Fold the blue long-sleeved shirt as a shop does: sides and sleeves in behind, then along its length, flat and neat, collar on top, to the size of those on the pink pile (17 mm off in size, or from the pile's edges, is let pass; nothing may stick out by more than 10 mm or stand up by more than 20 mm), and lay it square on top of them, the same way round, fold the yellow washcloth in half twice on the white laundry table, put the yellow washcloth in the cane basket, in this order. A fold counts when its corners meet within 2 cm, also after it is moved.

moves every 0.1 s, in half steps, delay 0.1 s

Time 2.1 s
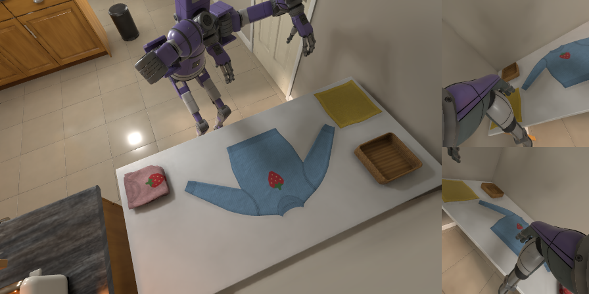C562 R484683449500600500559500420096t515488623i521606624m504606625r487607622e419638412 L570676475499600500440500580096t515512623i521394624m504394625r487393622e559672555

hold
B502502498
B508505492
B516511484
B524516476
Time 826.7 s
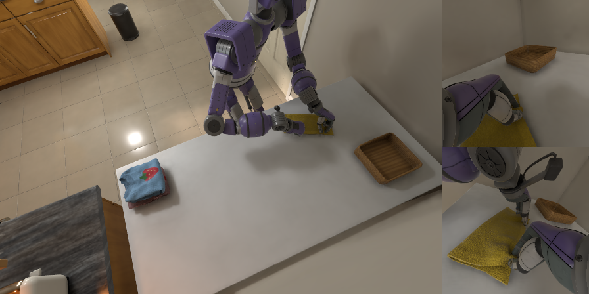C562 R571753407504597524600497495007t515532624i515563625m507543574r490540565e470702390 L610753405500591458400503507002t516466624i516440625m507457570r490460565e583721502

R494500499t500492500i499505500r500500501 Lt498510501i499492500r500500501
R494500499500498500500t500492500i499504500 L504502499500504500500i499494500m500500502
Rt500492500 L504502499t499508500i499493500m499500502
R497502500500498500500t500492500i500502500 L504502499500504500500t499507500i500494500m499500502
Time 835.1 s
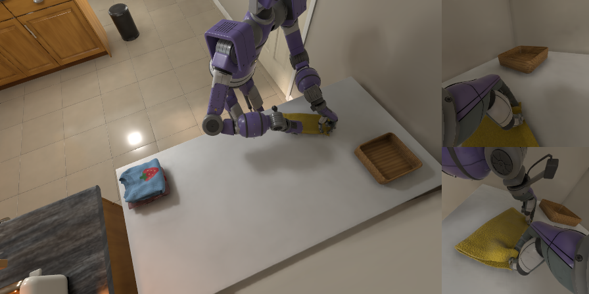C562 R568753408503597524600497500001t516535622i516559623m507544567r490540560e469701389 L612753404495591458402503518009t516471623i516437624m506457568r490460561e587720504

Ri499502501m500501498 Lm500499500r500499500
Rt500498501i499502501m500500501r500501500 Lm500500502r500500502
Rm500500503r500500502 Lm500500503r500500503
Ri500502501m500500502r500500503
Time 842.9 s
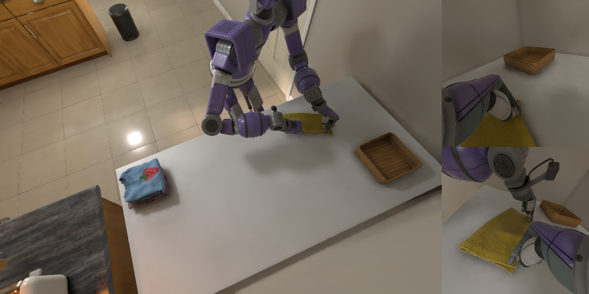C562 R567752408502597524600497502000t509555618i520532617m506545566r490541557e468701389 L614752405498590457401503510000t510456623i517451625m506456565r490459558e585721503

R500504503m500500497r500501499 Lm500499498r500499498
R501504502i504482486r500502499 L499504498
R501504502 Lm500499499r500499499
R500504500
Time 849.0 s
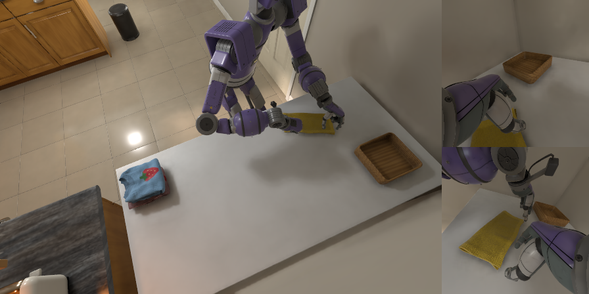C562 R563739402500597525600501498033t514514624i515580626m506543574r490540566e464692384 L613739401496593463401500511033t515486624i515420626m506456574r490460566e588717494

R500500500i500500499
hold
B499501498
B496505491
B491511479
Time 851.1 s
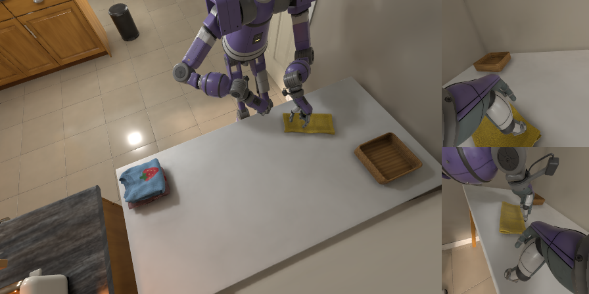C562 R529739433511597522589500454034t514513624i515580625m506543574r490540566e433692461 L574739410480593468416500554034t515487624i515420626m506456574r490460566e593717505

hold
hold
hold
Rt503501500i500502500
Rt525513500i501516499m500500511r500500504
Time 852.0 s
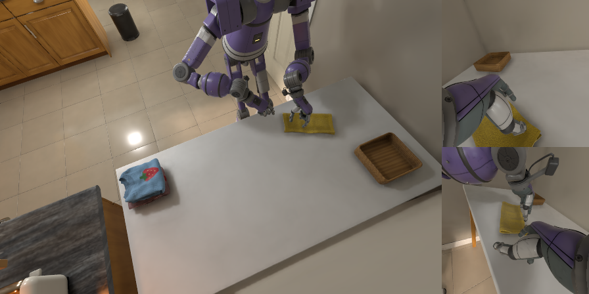C562 R529739433511597522589501454038t574578592i522635605m503626622r485600621e433692461 L574739410480593468416500554034t515487624i515420626m506456574r490460566e593717505

Rt483538472
Rt487516489
Rt494505496i501503497m500507494r499508493
Rt497501500r499505495 L507498502499502498500
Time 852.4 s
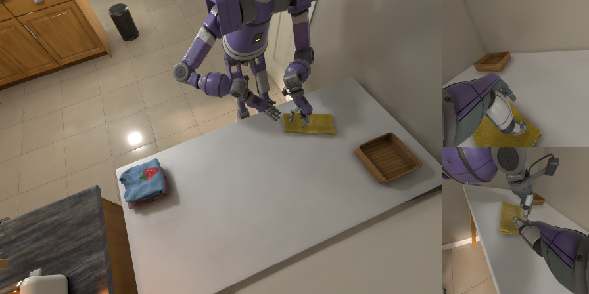C562 R529739433511597522589500454027t557604574i526643598m504649606r483641601e433692461 L574739410480593468416500554034t515487624i515420626m506456574r490460566e593717505

R500500500497498500500t498500501m500504496r500504496 L526492511501508494500
R503502500496496498500r500502498 L543488520501514492500t500501500i500499500
R506504501495496496500 L551484524499518488500
R510504500495496496500 L552484526499518488500t500502500i500498500
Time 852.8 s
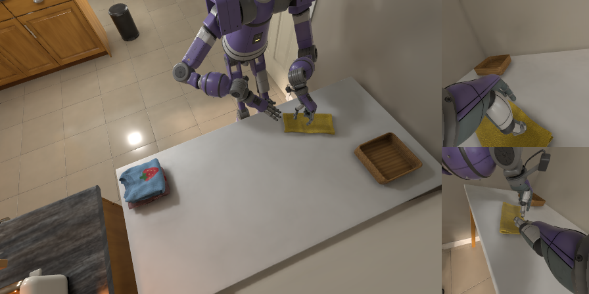C562 R530739433512597520590498456030t555604574i526644597m504653602r482645597e433692461 L582736414483594470421505561035t515487624i515419626m506456574r490460566e601717509

R512504499493496498500 L552484526500520487500
R513506498493496498500 L553486530500520487500t500502500i500498500e563482537
R516506498495496496500 L551486531500520487500
R519508495494496495500 L550488532499522486500t500502500i500498500
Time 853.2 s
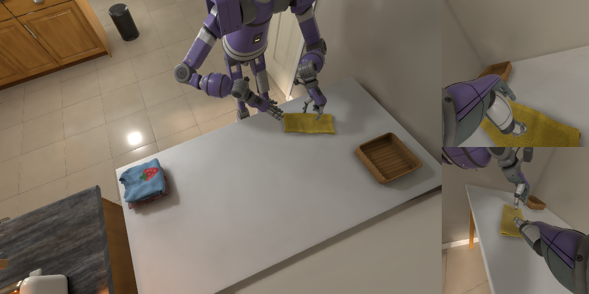C562 R534741433514598515591493459030t555604574i526644597m504653602r482645597e435695461 L595732421488595472434514574038t514489624i515417626m506456574r490460566e614713518

R525510493490494493500 L548488534499524486500
R535512493487492490500 L544490534499522486500t501502500i500498500
R549516488486492488500 L542496536498522484500
R560520487486492488500 L539500541495520484500
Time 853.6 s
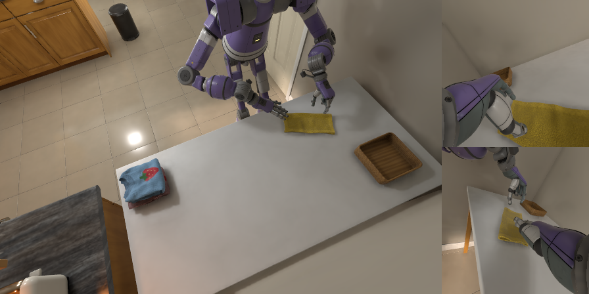C562 R541743431520598508592484465030t555604574i526644597m504653602r482645597e440700461 L604731428494596473448521583040t515491625i515415626m506456574r490460566e625707529

R568520483486492488500 L532500551489516486500t500501500
R574522481486490488500 L525502566482514486500e537460598
R577526482486490488500 L521504580479514486500
R577526482486492488500 L515504589480514487500
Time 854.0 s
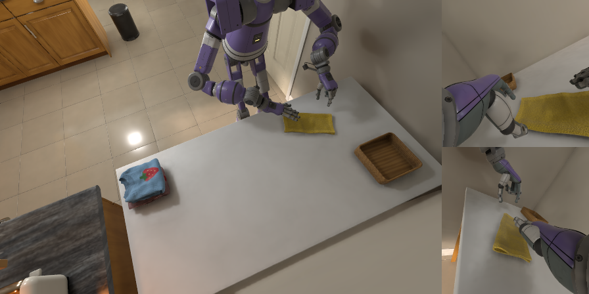C562 R560749426529596499592472475030t555604574i526644597m504653602r482645597e453707459 L610731444502592460463538585041t515492625i515415626m506456574r490460566e633699550

R571526484486492488500 L510504593480512487500
R563526484486492488500 L507504592480512487500
R555524486486492488500 L503506586482512486500
R546522490487494490500 L501506577483512488500e477454585
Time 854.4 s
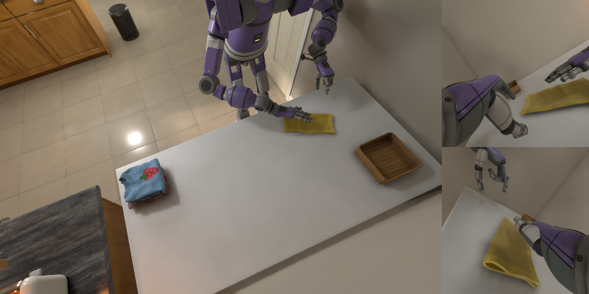C562 R572754423537593492591462483030t555604574i526644597m504653602r482645597e464711457 L611731461505585448474551582041t515492625i515415626m506456574r490460566e633685573

R538522494491496492500 L501504567482512489500e459472582
R534522495495496494500 L499504558482512489500e435496582
R528522497496498495500 L503504543483510488500e413522574
R525522496495498496500 L503506530486508488500e405536560
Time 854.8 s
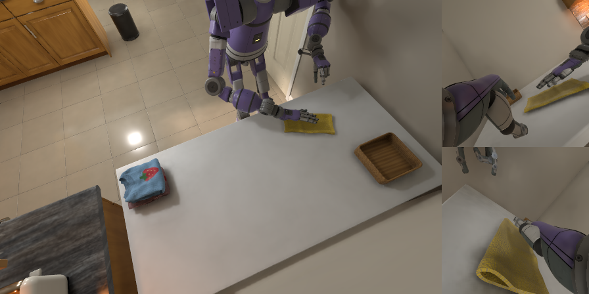C562 R580759421542590489589457487030t555604574i526644597m504653602r482645597e471712456 L611731473507577437487563576041t515492625i515415626m506456574r490460566e621683590

R523520497495498496500 L502506516491504492500e430532533
R519522498498498497500 Le461520515
R516518498498498497500
R512516499498500497500 L502500499
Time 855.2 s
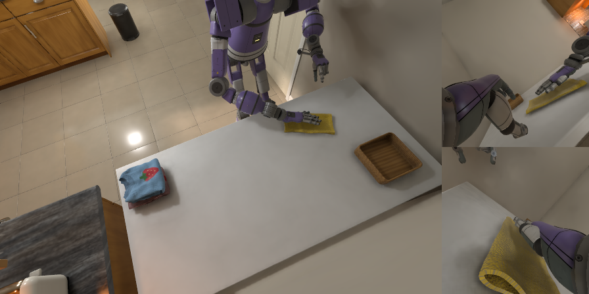C562 R584763421544589487589454490030t555604574i526644597m504653602r482645597e476712455 L611732475508574434491567574041t515492625i515415626m506456574r490460566e611688595

R506510501499500498500
L500500500
hold
hold
Li500499500
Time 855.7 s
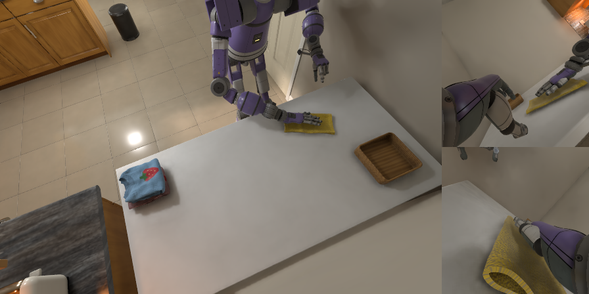C562 R585764421545588487588454490030t555604574i526644597m504653602r482645597e477712455 L611732475508574434491567574041t515492625i515415626m506456574r490460566e610688595

Lt500503500i501496500m500500507r500501502
Lt500510500i503489500m499495525r500501518
Lt500516500i505484500m498471545r498486543
L500500500500502500500t500517499i505485499m497448542r498454553
Lt500511498i503490498m498448526r497440537
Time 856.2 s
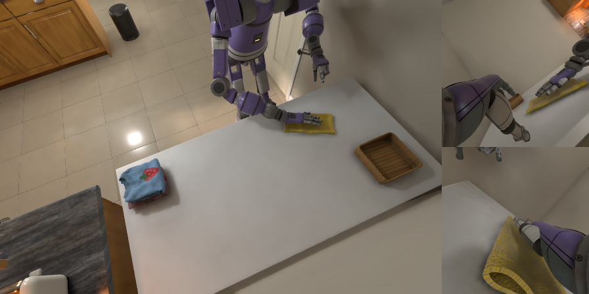C562 R585764421545588487588454490030t555604574i526644597m504653602r482645597e477712455 L611732475508574434491567574078t515508624i520398625m503432619r488447609e610688595

Lm501464507r500452513
Lm501483500
Lr500487498
hold
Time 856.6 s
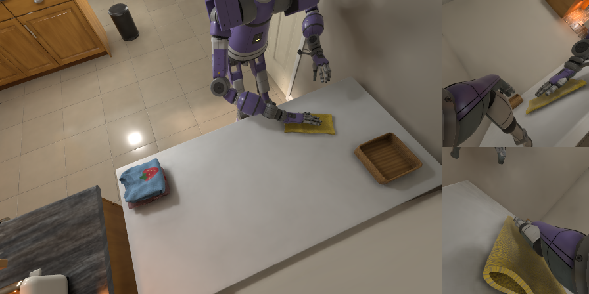C562 R585764421545588487588454490030t555604574i526644597m504653602r482645597e477712455 L611732475508574434491567574096t515512623i521396625m504395626r488399622e610688595

hold
hold
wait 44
R500504500
R500508500
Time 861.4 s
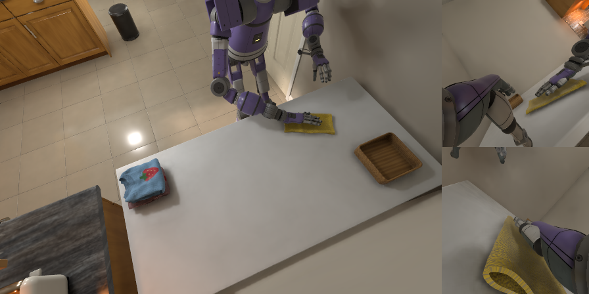C562 R585764421545588487588454491030t555604574i526644597m504653602r482645597e477712455 L611732475508574434491567574096t515512623i521396625m504394626r487393621e610688595

R500510500
R500510500
R500510500
R500510500
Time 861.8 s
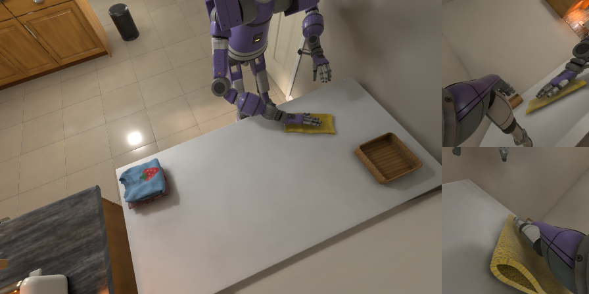C562 R585767421545588487588454490030t555604574i526644597m504653602r482645597e478712455 L611732475508574434491567574096t515512623i521396625m504394626r487393621e610688595

R500510500
R500510500
hold
hold
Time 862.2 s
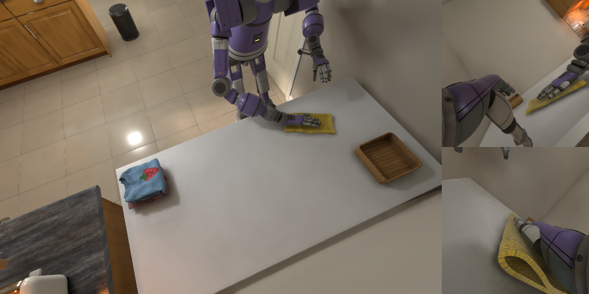C562 R585768421545588487588454490030t555604574i526644597m504653602r482645597e478712455 L611732475508574434491567574096t515512623i521396625m504394626r487393621e610688595

hold
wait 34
R500502500
R500504500
R500506500
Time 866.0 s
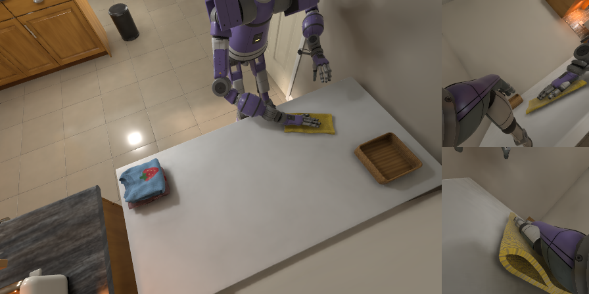C562 R585769421545588487588454490030t555604574i526644597m504653602r482645597e478712455 L611732475508574434491567574096t515512623i521396625m504394626r487393621e610688595

R500506500
R499506498
R499508498
R500508500
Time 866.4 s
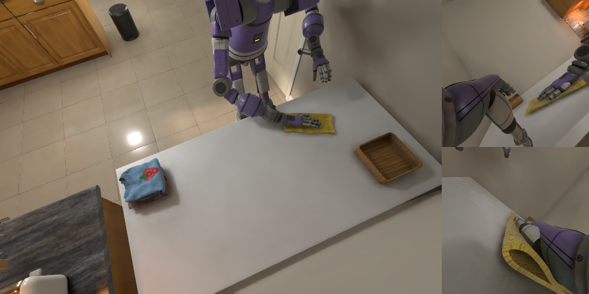C562 R585770421545588487588454490030t555604574i526644597m504653602r482645597e479712455 L611732475508574434491567574096t515512623i521396625m504394626r487393621e610688595

hold
hold
R495506504498506501500
R490506507498510501500
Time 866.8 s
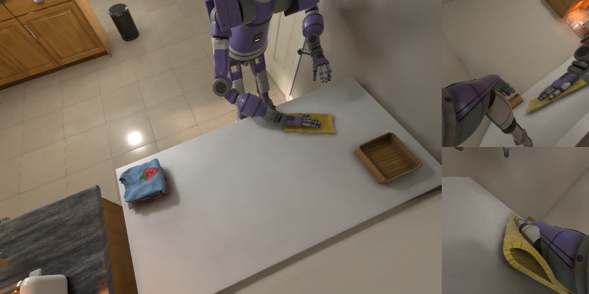C562 R585770421545588486588454489030t555604574i526644597m504654602r482645597e478712455 L611732475508574434491567574096t515512623i521396625m504394626r487393621e610688595

R489506508500512500500
R488508511500512500500t501499501
R487508512498512501500
R487506512498514501500t502499501
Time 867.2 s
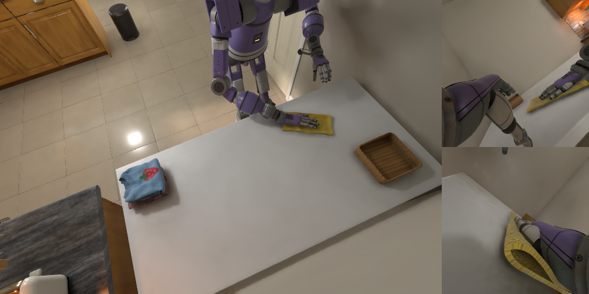C562 R582770423543588482586454480029t554605574i526644597m504654602r482645597e477718464 L611732475508574434491567574096t515512623i521396625m504394626r487393621e610688595

R484508512498516501500
R484508512498516501500t502498501
R484508512498516501500t502498501
R485508514498516501500i500499500
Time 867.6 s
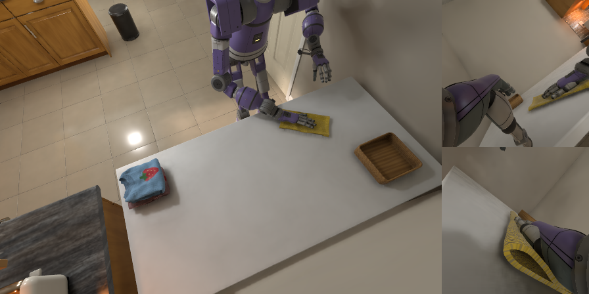C562 R580770425541588478584454471030t554604574i526644596m504654602r482645597e477723478 L611732475508574434491567574096t515512623i521396625m504394626r487393621e610688595

R484508515498516501500
R484508515498518501500
R484508515498518501500
R484508515497518502500t501499502i501499501
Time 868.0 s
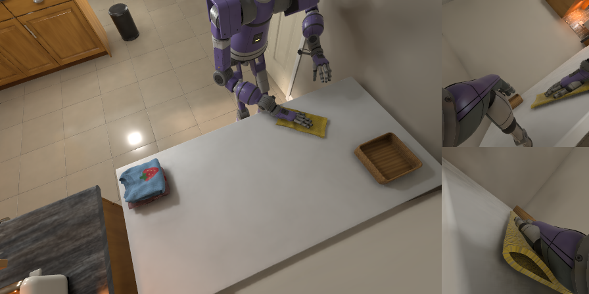C562 R577770427538588473579454460030t555604574i526643596m504654602r482645597e480727492 L611732475508574434491567574096t515512623i521396625m504394626r487393621e610688595

R484508515497520502500t499499502
R484508515498520501500t499500502
R482508513498518501500t498500501
R487508510498514501500
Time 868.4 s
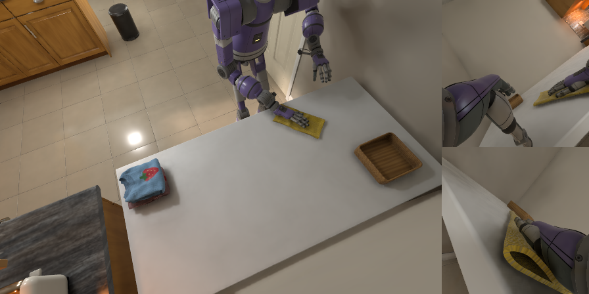C562 R573770430533588467572454449029t553605575i527643596m504654602r482645597e486727507 L611732475508574434491567574096t515512623i521396625m504394626r487393621e610688595

R492508506498508501500i499500501e506498521
R492508506498508501500e501498514
Re497498510
R494508505498504501500e496498505
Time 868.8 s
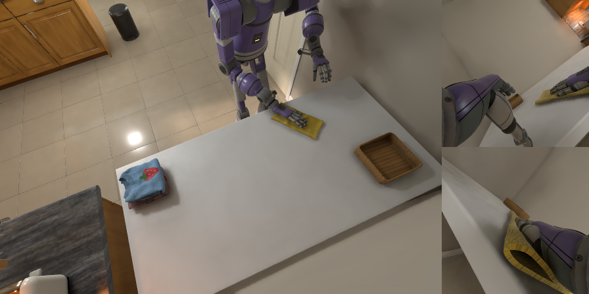C562 R572770431532588465570453445029t552605574i527644597m504654602r482645597e487727510 L611732475508574434491567574096t515512623i521396625m504394626r487393621e610688595

R494508505500504503500t500499501e494500502
R494508505500504503500
R497508502498504501500t500499501
Rt499500501
